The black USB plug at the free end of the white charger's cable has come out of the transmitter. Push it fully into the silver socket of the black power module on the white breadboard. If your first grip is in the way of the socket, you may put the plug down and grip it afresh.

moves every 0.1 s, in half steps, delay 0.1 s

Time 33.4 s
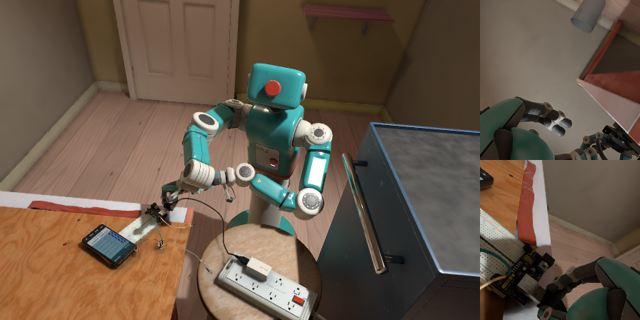C539 R464660396487597481425502566011t509520582i514540583m504542582r494528537l486527534e482628443 L476660413435498424576490435020t510484582i515454583m504454583r493474544l486474540e561667412

L498496492500504500500
L493494483500506500500
L487496479
L483496478500502500500
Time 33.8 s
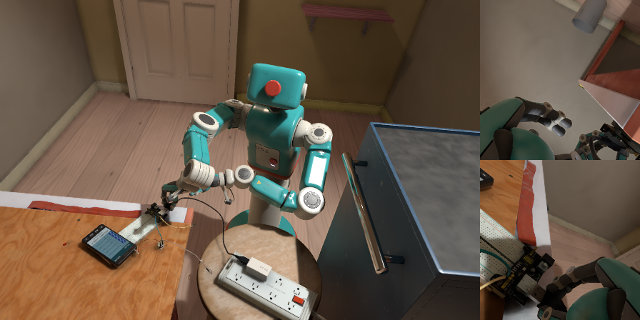C539 R464660396487597481425502566011t509520582i514540583m504542582r494528537l486527534e482628443 L475660410433498426574490433020t510484582i515454583m504454583r493474544l486474540e562665412

L481500479
L480502477
L481504479
L484504480
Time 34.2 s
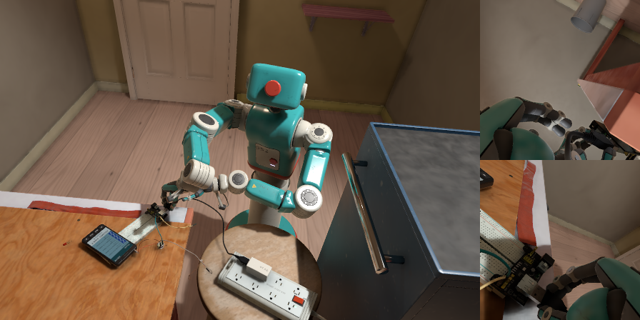C539 R464660396487597481425502566011t509520582i514540583m504542582r494528537l486527534e482628443 L470660405433498426574490433020t510484582i515454583m504454583r493474544l486474540e559663411

L488506483
R502498506t504515495m500496498 L492506486
R501498504 L493504490
L494502493
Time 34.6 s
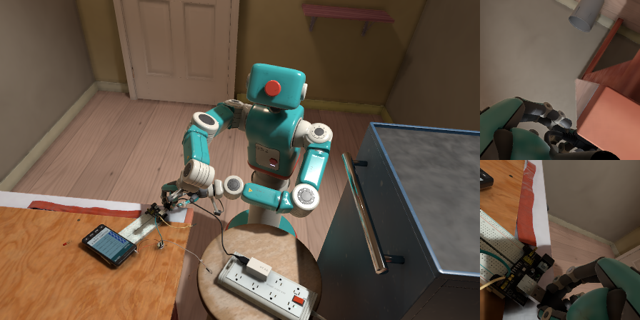C539 R464660396487597481425502566011t509520582i514540583m504542581r494528537l486527534e482628443 L467662401433498426574490433020t510484582i515454583m504454583r493474544l486474540e557663412

R502498506 L497502497
L499500498
L500500500
Rt504517494i500488495
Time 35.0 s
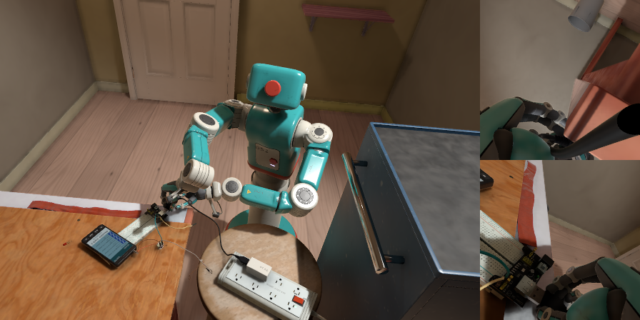C539 R463660396487597481425502566011t509520582i514540583m504542581r494528537l486527534e482628443 L466662400433498426574490433020t510484582i515454583m504454583r493474544l486474540e556662412

hold
hold
Ri497490496
hold
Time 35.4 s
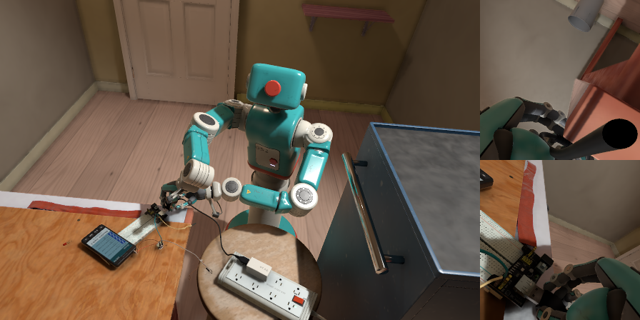C539 R463660396487597481425502566011t509519582i517539583m504542581r494528537l486527534e482628443 L466662400433498426574490433020t510484582i515454583m504454583r493474544l486474540e556662412

R502498508 Lt500501500
hold
hold
Rt504517494i498488495
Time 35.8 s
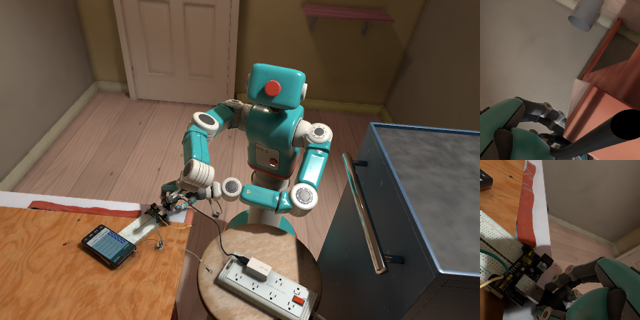C539 R463660396487597481425502566011t509520582i516540583m504542581r494528537l486527534e482628443 L466662400433498426574490433021t510485582i515454583m504454583r493474544l486474540e556663412

Lm501500500
Lt500495500i500506500m501505500
Lm500505500
Lt500495500i500507500m500505500
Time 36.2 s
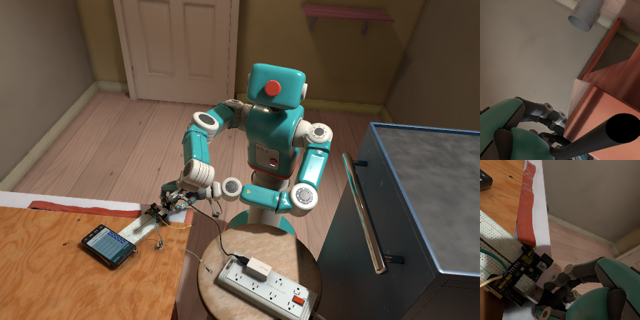C539 R463660396487597481425502566011t510520582i517539583m504542581r494528537l486527534e482628443 L466662400433498426574490433016t510483582i515457583m505456583r493474544l486474540e556663412

Lt500495500i500507500m500505500
L502498501t500495500i500507500m500505500
Lt500495500i500507499m500501500
Lt500500499i500507498
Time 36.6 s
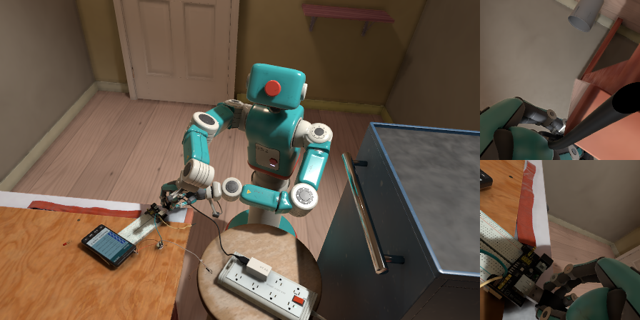C539 R463660396487597481425502566011t510519582i518539583m504542581r494528537l486527534e482628443 L467662400433498426574490433006t510478583i516465583m505460584r493474544l486474540e556663412

Lt500495498i499504499m499505498
Lt501489496i499504498m499508497r500500498l501500499
Rt505517494 Ll501500498
Lt501490497
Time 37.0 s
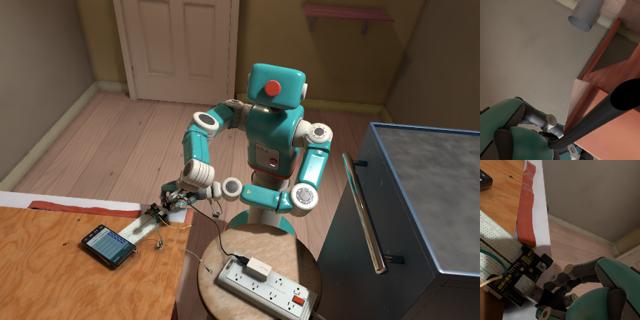C539 R463660396487597481425502566011t510519582i518539583m504542581r494528537l486527534e482628443 L467662400433498426574490433000t510476582i515472581m504460583r493474543l486474539e556662412

Lr500500498l500500498
hold
Lr500500498l500500498
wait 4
Rt505518493i496488494m500497499
hold
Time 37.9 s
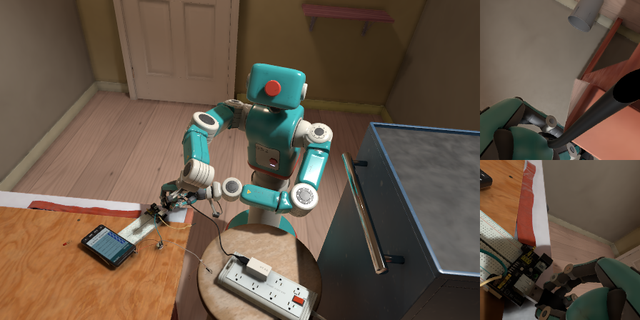C539 R463660396487597481425502566011t510519582i518539583m504542581r494528537l486527534e482628443 L467662400433498426574490433000t509476582i515472581m504460583r493474540l486474536e556662412

hold
hold
Rt502509498i498493498m500498500
Rt500499500i500499500m500499500 L500498500
Rt500498500i500502500m500502500
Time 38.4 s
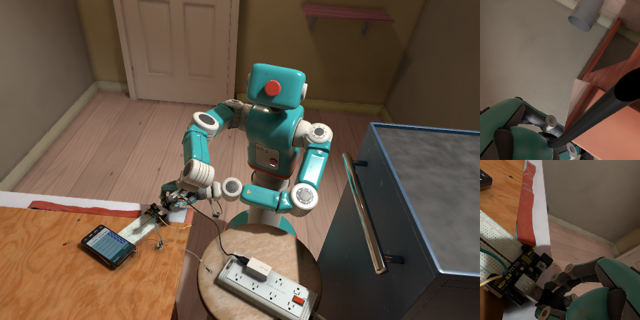C539 R463660396487597481425502566012t511519582i517540583m504543582r494528537l486527534e482628443 L467662400433498426574490433000t509476582i515472581m504460583r493474540l486474536e556662412

Rt500497500i500503500m500504500
Rm500503500
hold
Ri500503500m500499500r500500501l500499502
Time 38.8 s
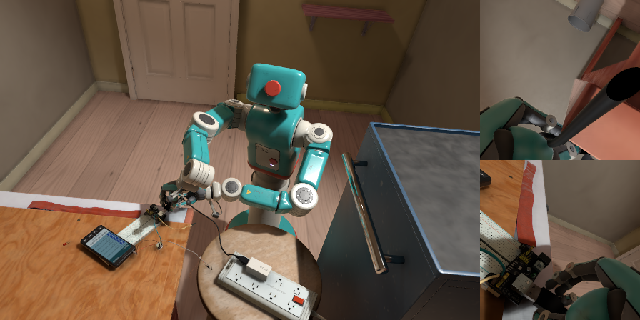C539 R463660396487597481425502566018t510516582i517543583m504546582r494528537l486527534e482628443 L466662399433498426574490433000t509476582i515472581m504460584r493474540l486474536e556662412

Ri499503500r500499504
Rm500500501r500499503l501498503
Rl500499503 L502498501
Rr500500501
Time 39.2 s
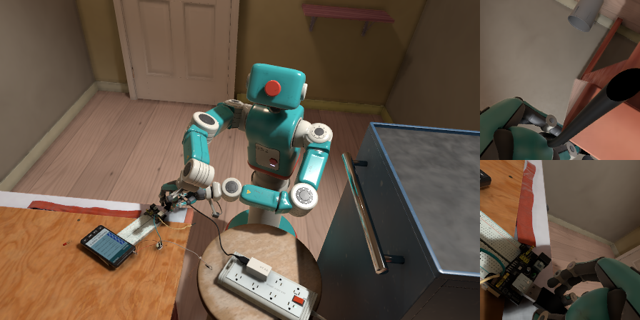C539 R463660396487597481425502566020t510516582i516546583m504546582r494527540l486526537e482628443 L466662399433498426574490433000t509476582i515472581m504460584r493474540l486474536e556662412

Rr500500501l500500502
R502496506r500500501 L501498502
R502488506t499500500r500500501
R499482504500496500500r500500501
R498480501502488499500r500500501
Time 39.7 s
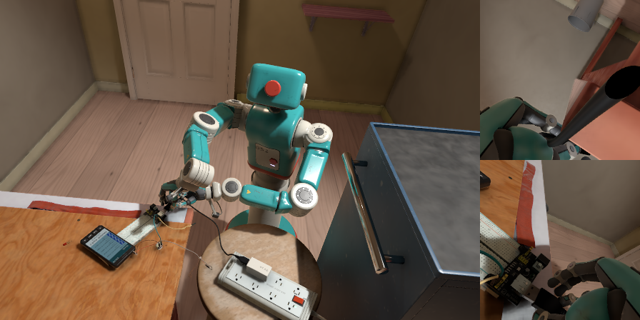C539 R463659396487597481425502566020t510516582i516546583m504546583r494527541l486525539e482628443 L466662399433498426574490433000t509476582i515472581m504460584r493474540l486474536e556662412

R496482499504480499500r500500501
R498488501506472500500r500500501
R499494502506466500500
R499496502506464500500
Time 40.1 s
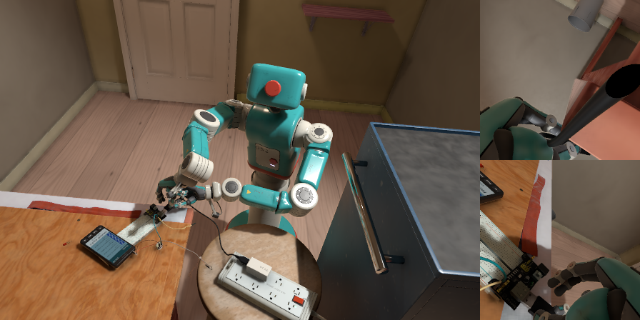C539 R463655395490598482416501555020t510516582i516546583m504546583r494527543l486525539e482626444 L466662399433498426574490433000t509476582i515472581m504460584r493474540l486474536e556662412

R498496501506464500500
R498496501506464500500r500499501
R498496501506464500500
R498496501506464500500
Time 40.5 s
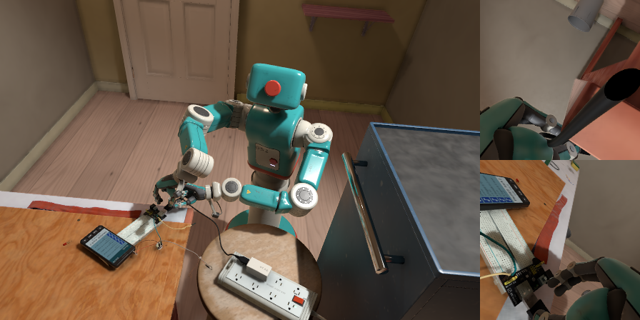C539 R462654394494599485405499531020t510516582i516546583m504546583r494527543l486525539e477624447 L466662399433498426574490433000t509476582i515472581m504460584r493474540l486474536e556662412

R498496501506464500500e490492509
R498496501506464500500
R498496501506464500500
R498498499504466501500
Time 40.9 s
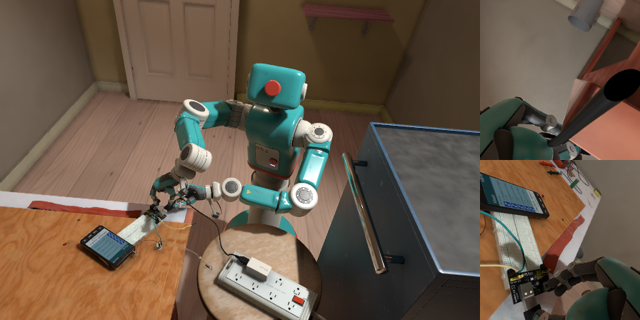C539 R461654394497599489400498504020t510516582i516546583m504546583r494526544l486525539e474622451 L466662399433498426574490433000t509476582i515472581m504460584r493474540l486474536e556662412

R498498499506466500500
R498498499507464502500
R498496499507464502500
R498496499506464500500
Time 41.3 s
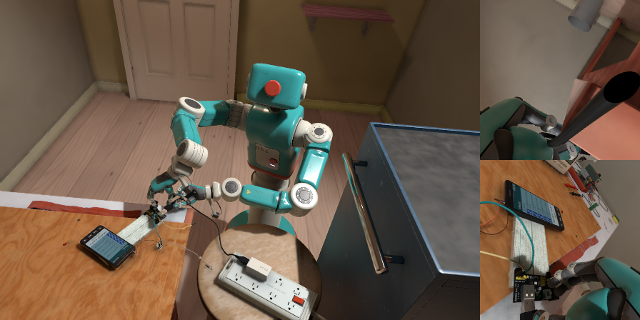C539 R460654393499600493402497478020t510516582i516546583m504546583r494526544l486525539e470622453 L466662399433498426574490433000t509476582i515472581m504460584r493474540l486474536e556662412

R497498497506464500500
R496498495506464500500
R496498493506470500500
R494500493504478501500
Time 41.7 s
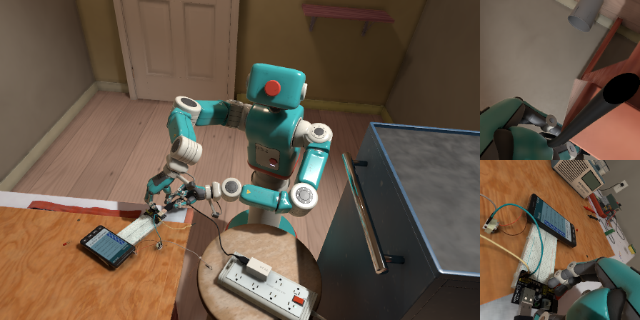C539 R459653392500600498412499453020t510516582i516546583m504546583r494526544l486525539e468623455 L466662399433498426574490433000t509476582i515472581m504460584r493474540l486474536e556662412

R497500497502486499500
R498498501500494500500
hold
hold
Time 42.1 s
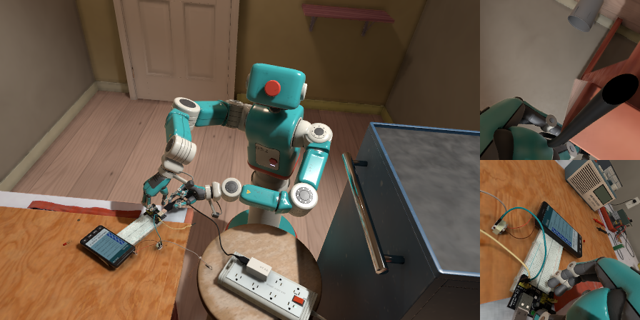C539 R458653390500600500418500443020t510516582i516546583m504546583r494526544l486525539e467623455 L466662399433498426574490433000t509476582i515472581m504460584r493474540l486474536e556662412

hold
hold
hold
R504498501
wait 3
Rt503502500i500503500
Rt519510498i500512500m500508502r500500504l500500501
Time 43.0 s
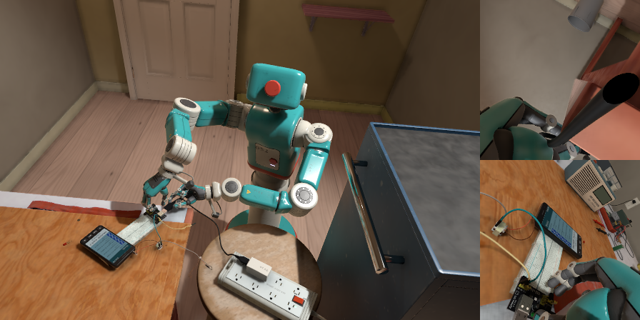C539 R458653390500600500418500443020t510516582i516546583m504546583r494526544l486525539e468623455 L466662399433498426574490433000t509476582i515472581m504460584r493474540l486474536e556662412

Rt531523490i501533494m500529501r499506522l500500509
Rt530534479i501539487m499540495r496533535l495515527
Rt513539472i501532482m498540486r495562520l489544524
Rt497532475i500517487r496562496l486552506
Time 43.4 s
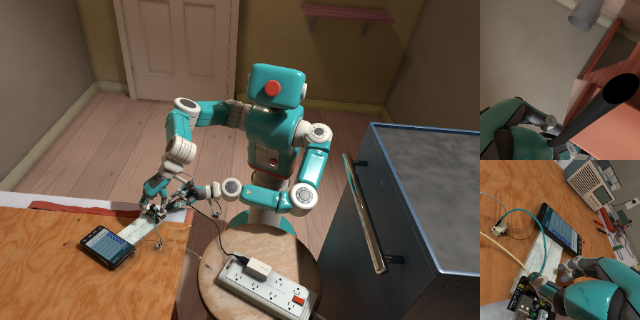C539 R458653390500600500418500443029t541536574i517577578m504573584r492533569l486526552e468623455 L466662399433498426574490433000t509476582i515472581m504460584r493474540l486474536e556662412

Rt491519486i500507493l490538490
Rt495506495i499500500
Rt497496504i496485512m500487508r500497502l499503497
Rt495486508i494465518m500456510r501468514l501489507
